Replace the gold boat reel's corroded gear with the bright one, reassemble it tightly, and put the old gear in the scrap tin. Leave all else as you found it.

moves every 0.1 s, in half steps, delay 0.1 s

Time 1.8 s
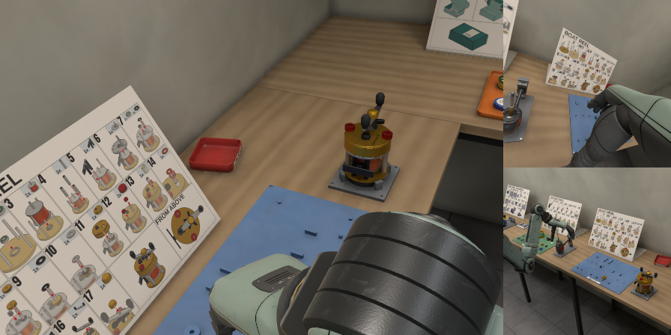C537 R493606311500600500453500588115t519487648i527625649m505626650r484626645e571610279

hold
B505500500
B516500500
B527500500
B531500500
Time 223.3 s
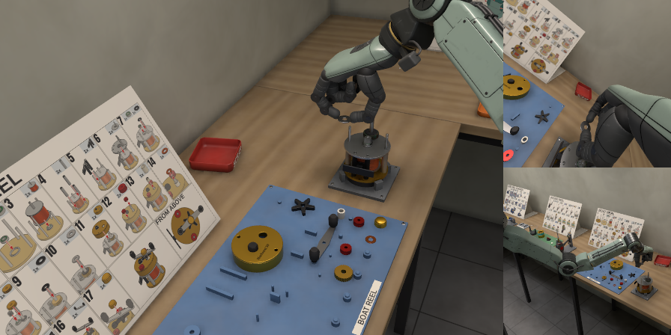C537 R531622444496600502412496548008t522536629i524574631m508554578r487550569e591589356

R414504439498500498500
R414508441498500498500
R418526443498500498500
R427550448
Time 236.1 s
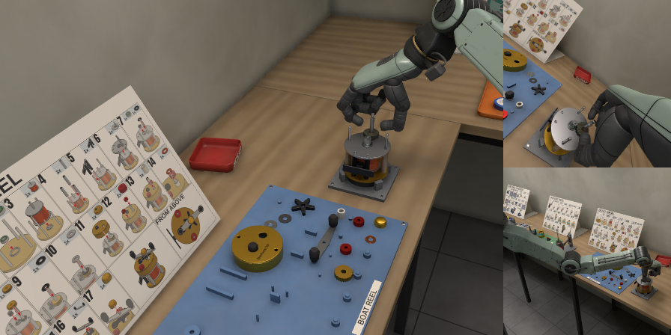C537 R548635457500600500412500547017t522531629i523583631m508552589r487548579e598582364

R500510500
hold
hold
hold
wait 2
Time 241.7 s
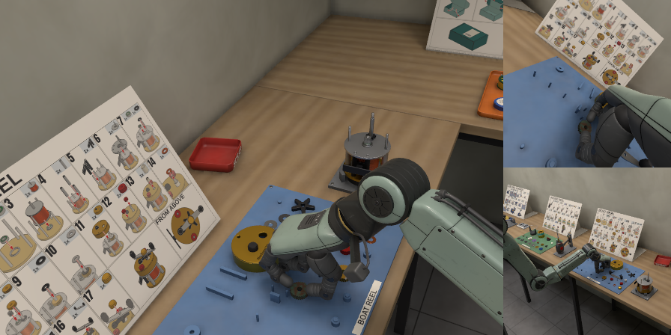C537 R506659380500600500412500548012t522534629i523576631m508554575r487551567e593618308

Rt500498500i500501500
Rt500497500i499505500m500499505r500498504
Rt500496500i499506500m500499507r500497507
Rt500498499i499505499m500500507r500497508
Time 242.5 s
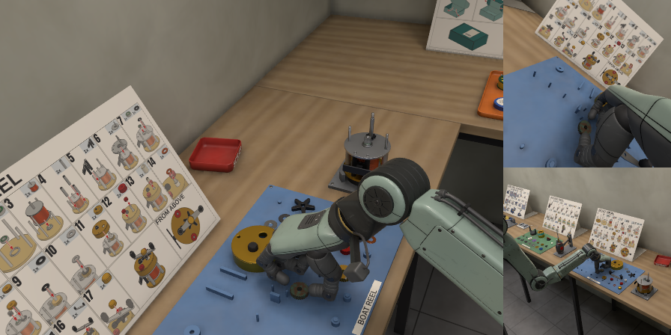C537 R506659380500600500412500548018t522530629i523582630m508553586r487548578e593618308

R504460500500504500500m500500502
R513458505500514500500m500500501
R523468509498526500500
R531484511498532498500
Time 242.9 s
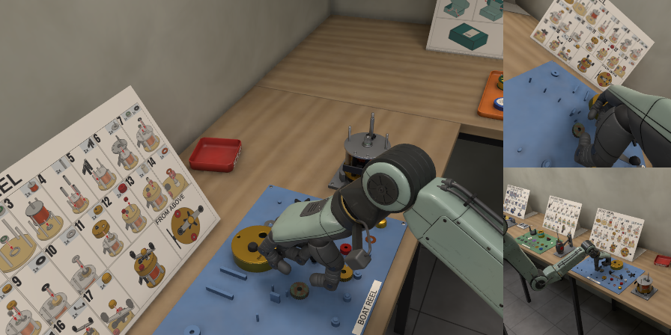C537 R508652380499600501415499553018t522531629i523582630m508553589r487548580e593618308

R533494512500534498500
R533500512502534500500
R533502512500534500500
R535500514500536498500
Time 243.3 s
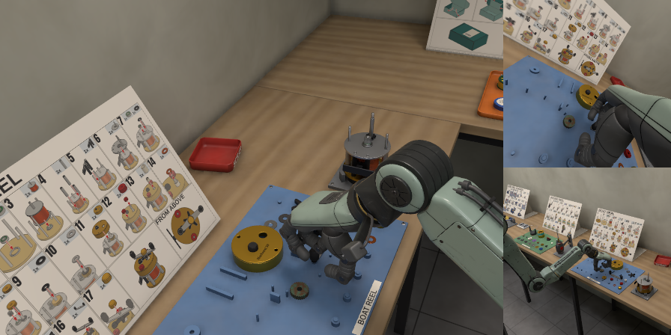C537 R515650383499600500431500573017t522531629i523582630m508552590r487548580e596620305

R535500512500536498500
R531500509500532498500
R525504509500528498500
R517514506500518498500
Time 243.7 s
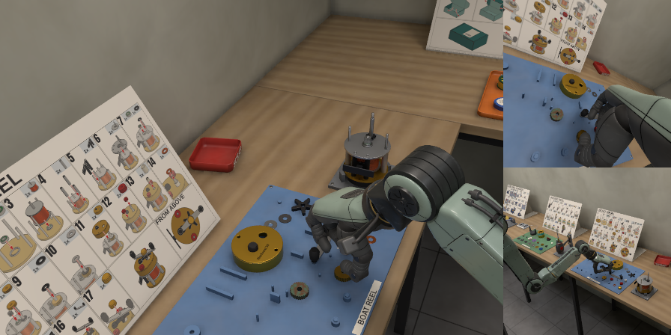C537 R523650386500600500453500588017t522531629i523582630m508552590r487548580e598621303

R508524503500508500500
R502518502
hold
hold
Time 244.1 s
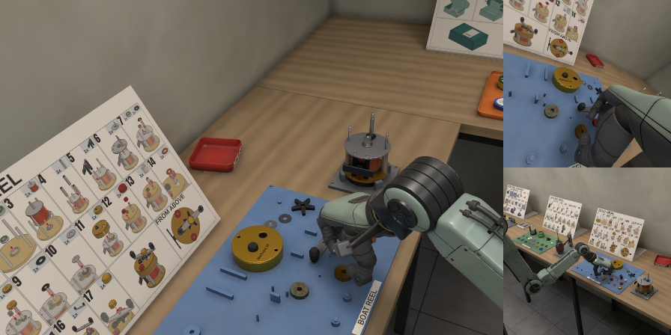C537 R525654387500600500462500592017t522531629i523582630m508552590r487548580e598621301

R500500498
hold
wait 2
R502508500500508500500
R504516500500516500500
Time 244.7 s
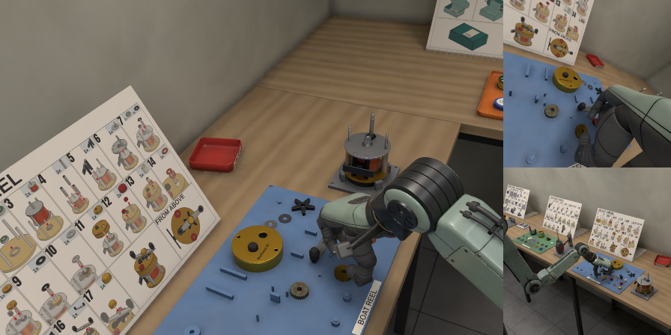C537 R525654387500600500462500593017t522531629i523582630m508552590r487548580e599621301

R504524500500512498500
R502528500500506498500
R500518500
hold
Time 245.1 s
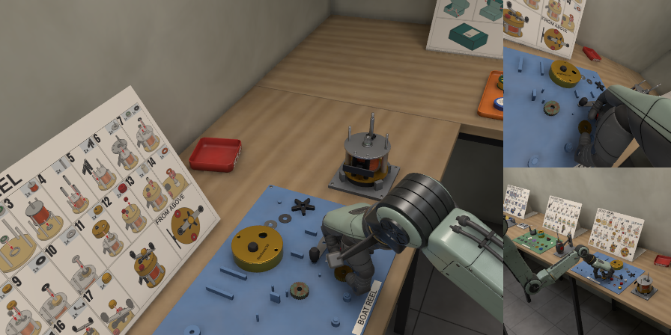C537 R526659387501600500470500595017t522531629i523582630m508552590r487548580e599621300

hold
Rt500502500i500498500
Rt500505499i500495500
Rt500508499i501492500
Rt500510500i501490500
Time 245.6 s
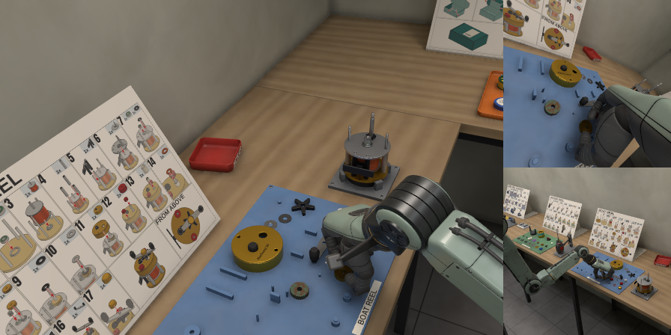C537 R526659387500600500470500595013t522534629i523579630m508552590r487548580e599621300

Rt500504500i500499500
Rt500499498i500498498m500500499r500500499
Rt501500497i501496497m500499496r500500496
hold
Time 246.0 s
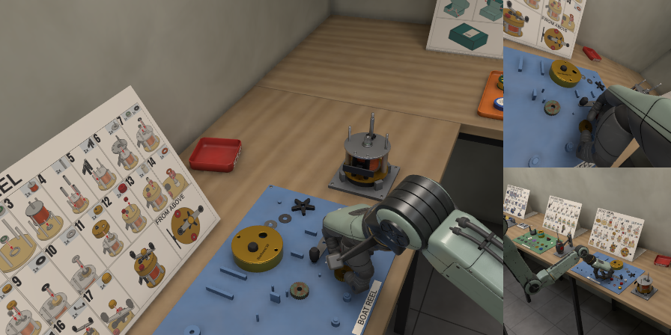C537 R526659387500600500470500595011t522535629i523577631m508552589r487548579e599621300

Rt501504499i501495499m500500496r500500496
Rt500504499m500500496r500500497
Rm500500496r500500497
Rm500500496r500501497
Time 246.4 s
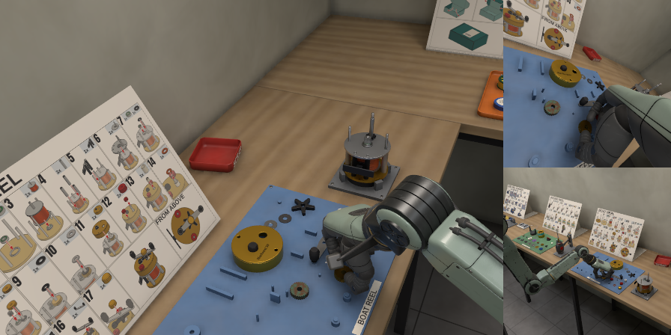C537 R526659387500600500470500595011t523534629i524576631m508552583r487548574e599621300

hold
R500498502m500500496r500501497
R502478504
R503454508500498500500m500501497r500501497
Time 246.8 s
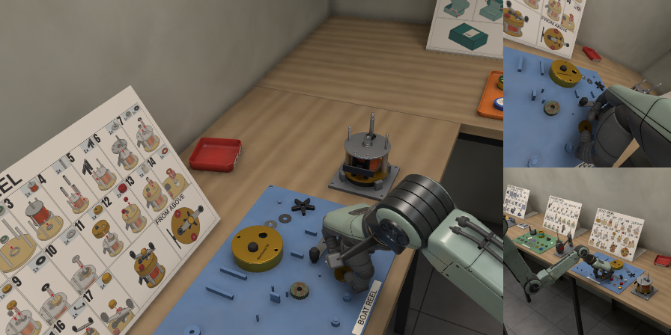C537 R526658387501600500470500595010t523534629i524576631m508552579r487549570e599621300

R507434525500490500500
R514422540500484500500
R515414548500482500500m500501499r500502499
R517416552500480500500
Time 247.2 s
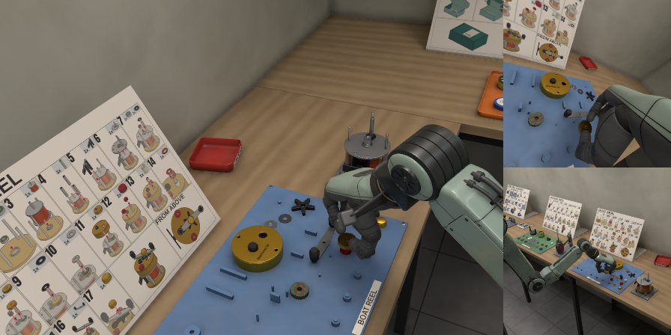C537 R528643393500600500462500592011t523534629i524576631m508553577r487550568e596620306

R520422558500478500500
R521430565500478500500
R524442573500476500500
R527452583500474500500
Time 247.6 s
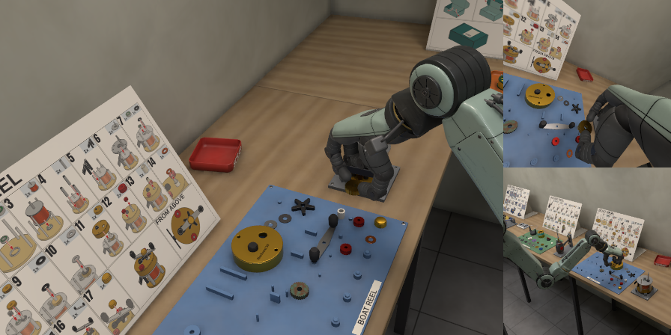C537 R532626407500600501446500584011t523534629i524576631m508554576r487552567e592615319

R529466590500474500500
R530478592500474500500
R530488592500472500500
R530496592500474502500
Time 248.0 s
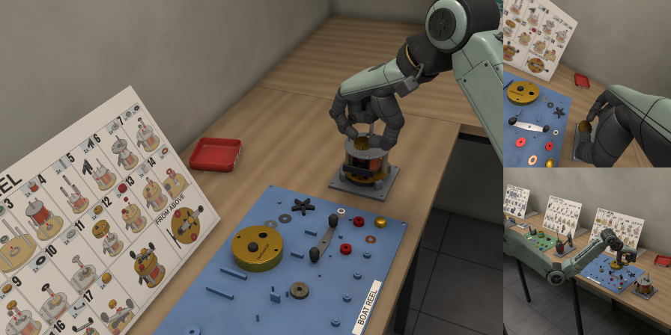C537 R539620427501600500430501571011t523534629i524576631m508554576r487552567e592605337

R531500590502476502500
R529500586502476500500
R526500579502478500500
R523500571502480502500
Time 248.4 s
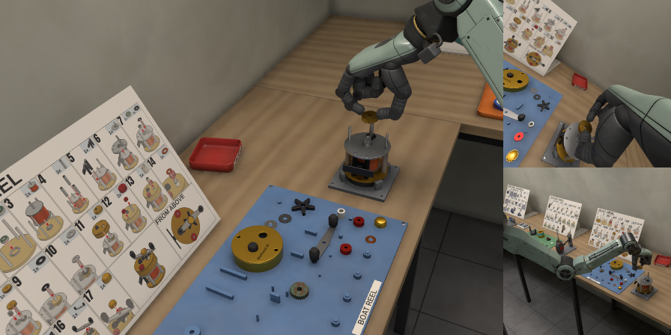C537 R544620444501600500418501558011t523534629i524576631m508554576r487552567e595592354

R516506554502486502500
R509518531502492500500
R505520513
R500510502
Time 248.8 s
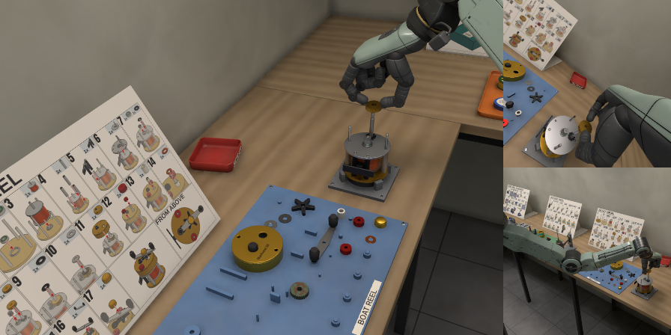C537 R549622457500600499412500547011t523534629i524576631m508554576r487552567e597581365

hold
hold
hold
R498506500
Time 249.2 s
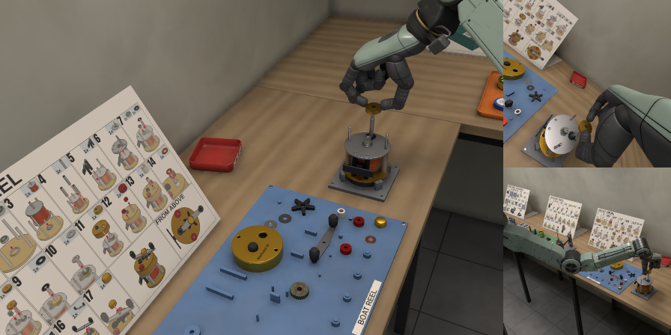C537 R549623457500600500412500547011t523534629i524576631m508554576r487552567e597581365

R498510502
R500512500
R500512500
R500516500
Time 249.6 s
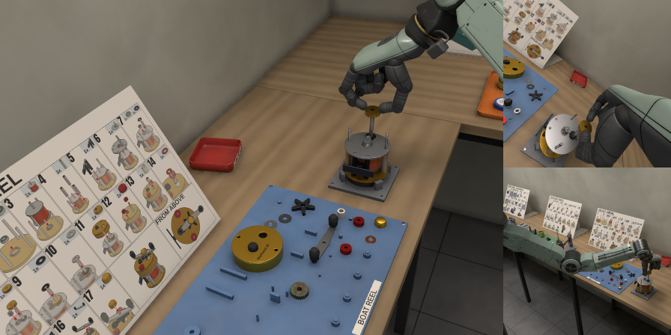C537 R548625457500600500412500547011t523534629i524576631m508554576r487552567e597581364

R500516500
R500510500
R500504500
hold
